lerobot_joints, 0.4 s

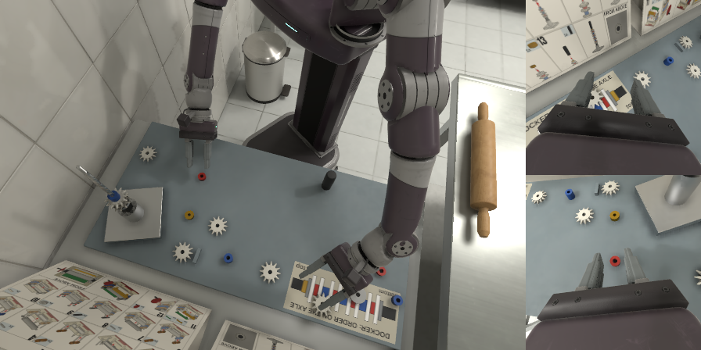R joints -28 50 95 2 129 19 35, 493 107 77, 49 55 -67, 75 -67 1, 39. L joints 59 60 57 26 77 45 51, 458 561 112, 74 -9 -66, -12 -99 0, 67. Torso joints 818. Base. Camera 593 533 849, -26 -33 -91, -80 61 1
{"right_j1.pos": -28.1, "right_j2.pos": 50.2, "right_j3.pos": 94.5, "right_j4.pos": 1.5, "right_j5.pos": 129.2, "right_j6.pos": 19.0, "right_j7.pos": 35.2, "right_grip.pos": 41, "left_j1.pos": 59.3, "left_j2.pos": 60.1, "left_j3.pos": 57.1, "left_j4.pos": 25.8, "left_j5.pos": 77.2, "left_j6.pos": 44.6, "left_j7.pos": 51.3, "left_grip.pos": 71, "t1.pos": 818.2, "forward.pos": 0.0, "left.pos": 0.0, "turn_left.pos": 0.0}

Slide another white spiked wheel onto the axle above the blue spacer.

{"right_j1.pos": -28.0, "right_j2.pos": 50.2, "right_j3.pos": 94.4, "right_j4.pos": 1.6, "right_j5.pos": 129.1, "right_j6.pos": 19.0, "right_j7.pos": 35.2, "right_grip.pos": 41, "left_j1.pos": 63.6, "left_j2.pos": 72.8, "left_j3.pos": 46.4, "left_j4.pos": 21.4, "left_j5.pos": 73.8, "left_j6.pos": 45.9, "left_j7.pos": 54.4, "left_grip.pos": 71, "t1.pos": 818.1, "forward.pos": 0.1, "left.pos": 0.0, "turn_left.pos": 0.0}
